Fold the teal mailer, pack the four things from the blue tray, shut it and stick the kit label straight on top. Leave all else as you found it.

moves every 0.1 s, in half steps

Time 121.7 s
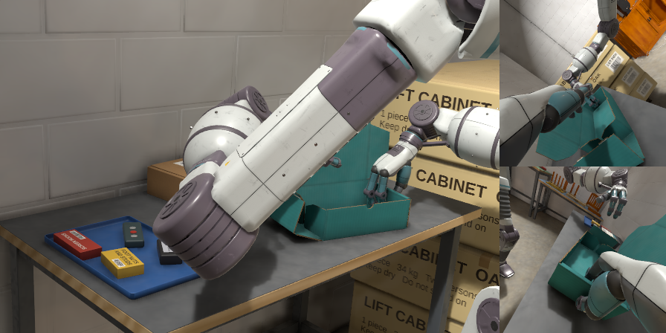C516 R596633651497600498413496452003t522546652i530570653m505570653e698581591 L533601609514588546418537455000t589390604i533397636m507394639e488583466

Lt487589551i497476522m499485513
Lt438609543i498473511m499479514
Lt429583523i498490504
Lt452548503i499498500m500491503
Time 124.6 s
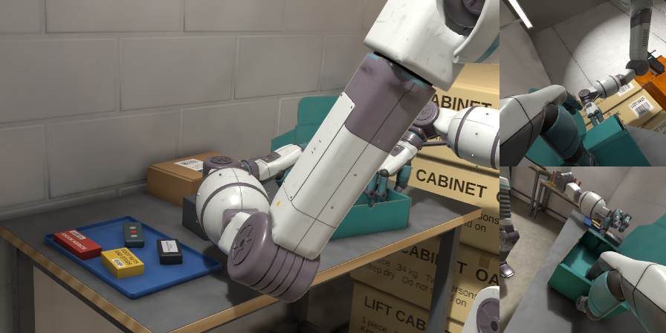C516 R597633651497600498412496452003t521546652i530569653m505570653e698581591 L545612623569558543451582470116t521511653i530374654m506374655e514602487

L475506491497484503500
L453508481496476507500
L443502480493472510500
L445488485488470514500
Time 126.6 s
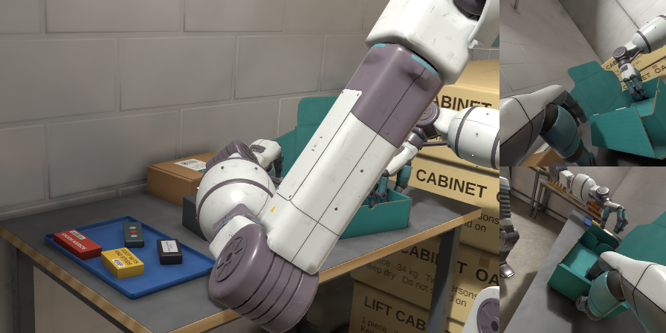C516 R596633651497600498413496452003t521546652i530570653m505570653e698581591 L518610615519577562478564427074t522510653i530415655m506415655e508594451

Lt500498500i500501500m500502500
Lt500498499i500501500
Lt500499499
Lt500493499
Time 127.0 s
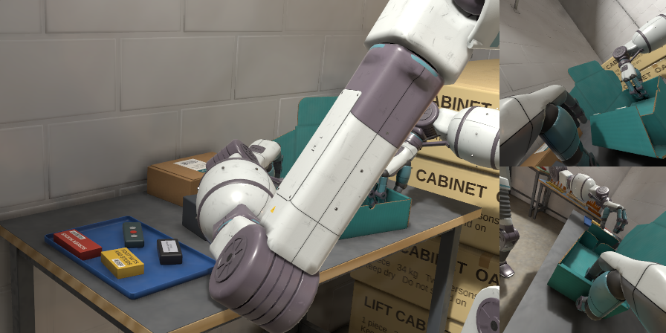C516 R596633651497600498413496452003t521546652i530570653m505570653e698581591 L517610615519577562478564427067t522504653i530417654m506416654e509594451

Lt500490500
Lt500489500
Lt500489500
Lt500489500
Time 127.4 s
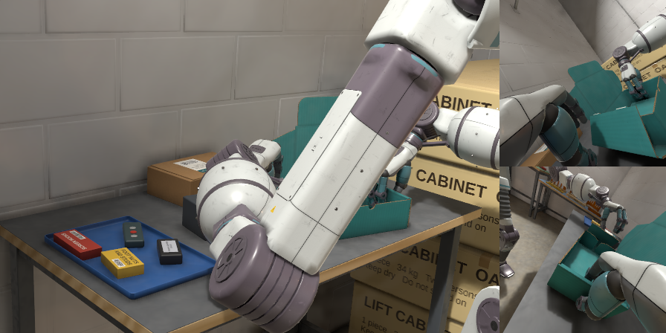C516 R596633651497600498413496452003t521546652i530570653m505570653e698581591 L517610615519577562477564427054t522492653i530417654m506417654e509594451

Lt500488500
Lt500488500
Lt499488500
Lt499488500
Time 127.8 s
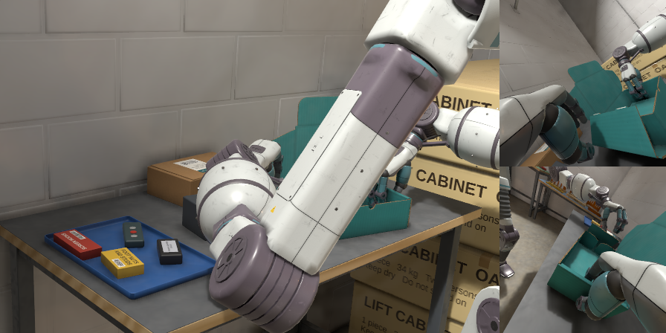C516 R596633651497600498413496452003t521546652i530570653m505570653e698581591 L517610615519577562477564427040t522478653i530417654m506417654e509594451

Lt500497500i500501500m500501500
Lt501486497i500509498m500505498
Lt500498500i500500501m499500500
Lt500499500i500498500m500499500
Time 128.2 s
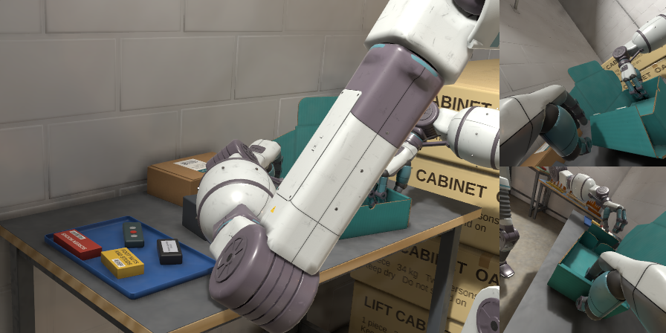C516 R596633651497600498413496452003t521546652i530570653m505570653e698581591 L517610615519577562477564427025t522466652i530422654m506419653e509594451

Lt500493499i500502499m500501500
L501506499501500499500t500499500i500498500m500499500
L506532492509504497500
L510564485517508495500m500498501e556528489
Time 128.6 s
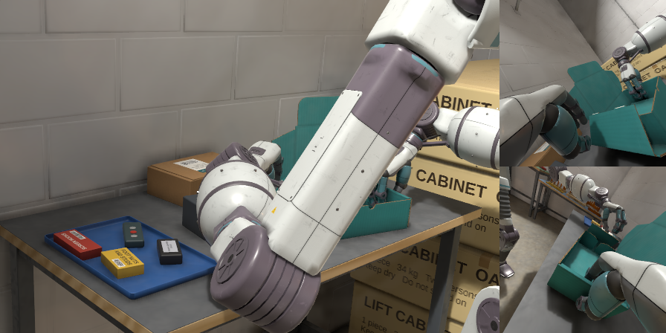C516 R596633651497600498413496452003t521546652i530570653m505570653e698581591 L518612615520575563477566429026t522465652i530419654m506418654e509595451

L517580489523506492500e608554501
L528576501526502490500e642570523
L538550514524500491500
L540522517519500494500
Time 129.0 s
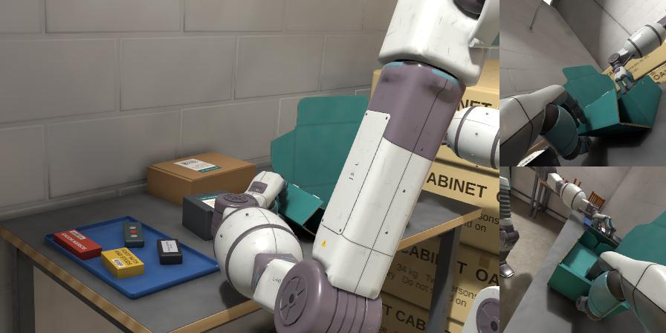C516 R596633651497600498413496452003t521546652i530569653m505570653e698582591 L523626615526562574480579441030t521467653i530417655m506417655e534606454

L539488521511502498500
L539466521506504500500
L539462521501508501500
L539470521500510500500
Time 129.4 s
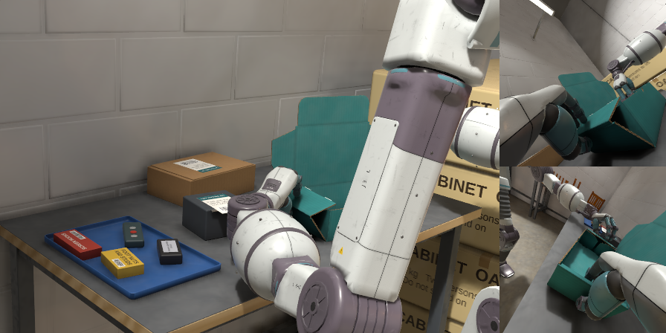C516 R596633651497600498413496452003t521546652i530569653m505570653e698581591 L531621619529557577479582447030t521468653i530417655m506417655e539609457

L537482523496516501500e454490524
L537490523490526504500
L528496521483532508500t501499501
L515500513480534511500
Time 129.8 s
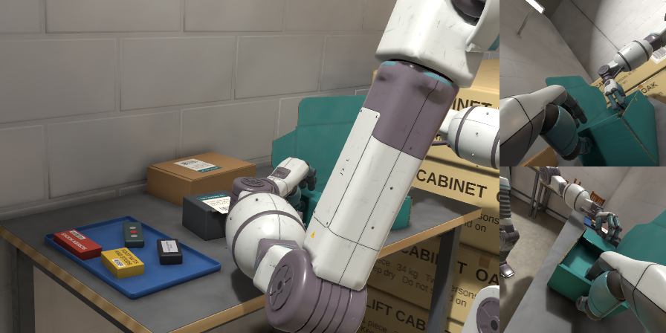C516 R597633651497600498413496452003t521546652i530569653m505570653e698581591 L539619623538563567468578446030t521468653i530417655m506417655e525605464

L508500509478532515500
L505500506480532516500
L505500506480532516500
L505502506480530516500
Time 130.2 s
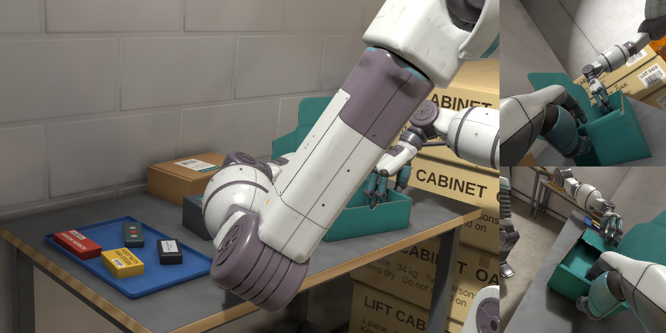C516 R596633651497600498413496452003t521546652i530569653m505570653e698581590 L541620624544576548448565445030t521467654i530417655m506417655e506597474

L505502506480530519500
L508504503481530521500
L508502503482528522500t502499499
L510506505481524526500
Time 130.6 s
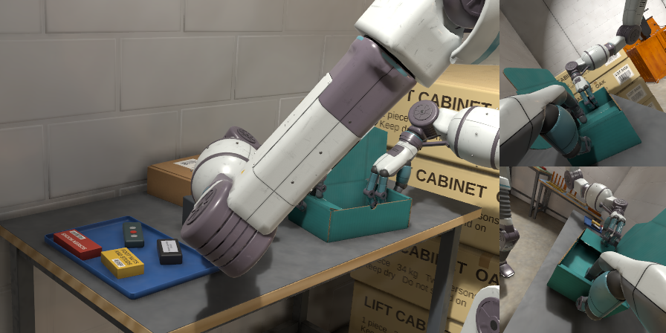C516 R596633651497600498413496452003t521546652i530569653m505570653e698581590 L542621624539588528428548450030t521467654i530417655m506417655e495590487

L510508505479516530500
L508510506479508533500
Rt500515495i500490496m501496498 L510514505479504533500
Rt500499500i500499500m500499500 L508516506479502533500m500500499
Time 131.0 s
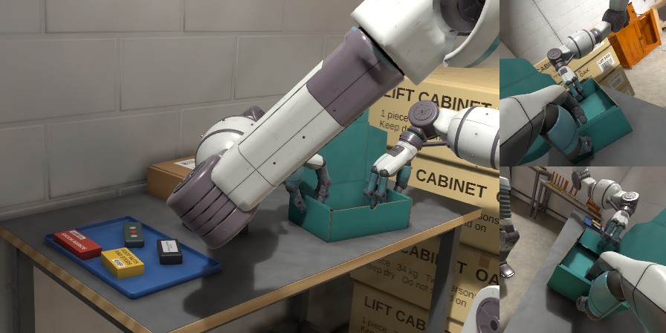C516 R596633651497600498413496452004t521546652i530569653m505571653e698581590 L543624624520597512416523450029t523467653i530417655m506417655e489583498

Ri500501500m500501500 L508518506479500533500t499500500
L508520506480500535500
Rt500500499i500501500m500501500 L510522505480500535500t500489497i500507498m500504499
Ri500501500m500501500 L510524505480500535500t501477494i500515496m500508498
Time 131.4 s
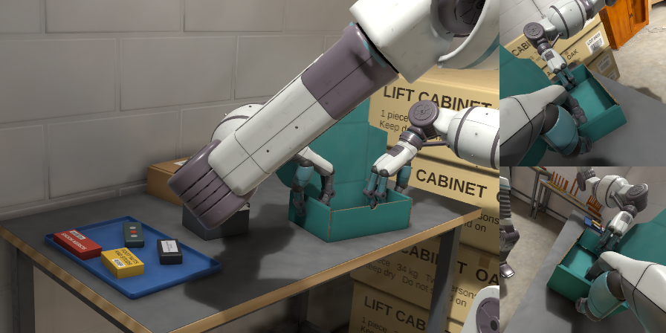C516 R596633651497600498413496452008t521543652i530571654m505572654e698581590 L543628624496600498414495449028t522466653i530418654m506417654e488580509

Rt500496500i500505500m500506500 L506522503485500525500t502477493i500515496
Rt500491500i500510500m500509500 L501516499494500508500t502479494m500506499
Rt500487501i500513501m500512501 L499516496502500496500t502479494i499511497m500505499
Ri500511501m500510501 L497516494504500493500i499512496m500505498
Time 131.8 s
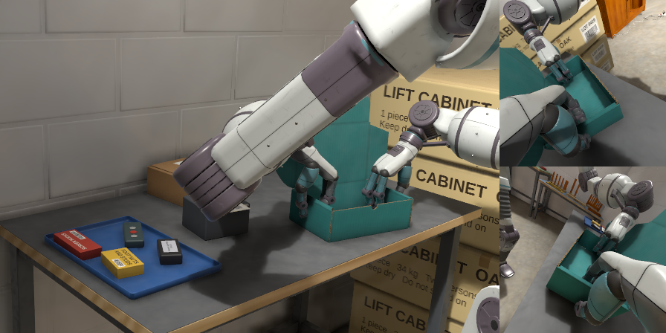C516 R596633651497600498413496452025t521535653i530580654m505581654e698581590 L543630624486599492415484449015t522459651i530424653m506423653e489579514

Rt500494501 L497514497506500492500t503478493i499513496m500506498
L497514497505500490500t503478493i500513496
L497514497505502490500t503477492i500514495m501506498
Rt501501500 L497514497505502490500
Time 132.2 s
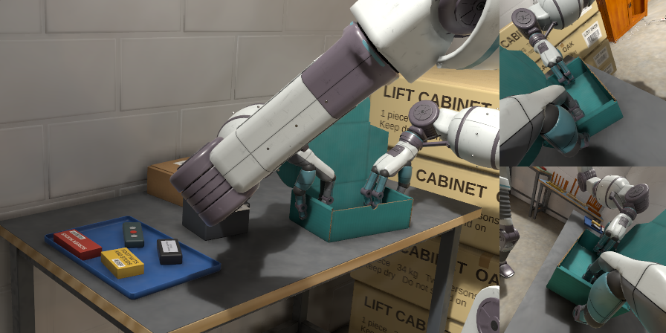C516 R597633651497600498413496452038t521528653i530586655m505587655e698581590 L543631624491600495415490449011t522457651i529426653m506425652e489580510

L499514499505500490500t503476491i500515495m500507498
L499512499505500490500
R500478503 L500512497506500492500t503476491i500516495m500508498
R500438503501500499500 L500512497506500492500
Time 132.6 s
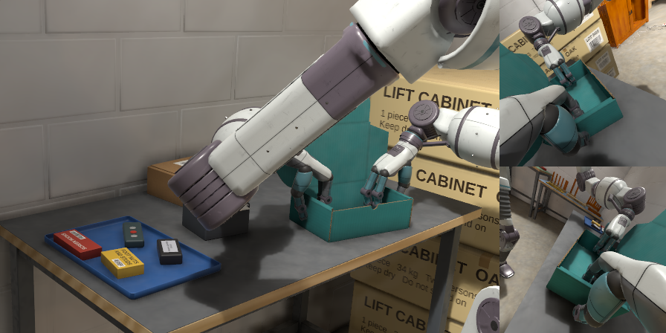C516 R596632650497600498413496452037t522529653i530586655m505587655e698581591 L542631624497600499414497449009t522455650i530426653m506425653e488581507

R504408499507500499500 L499512496505500490500t503476491i499516494m501507497
R513406491517502498500 L497512497505502490500
R523426487524504497500 L499512496505500490500
R526446484531504495500 L500512497503500492500
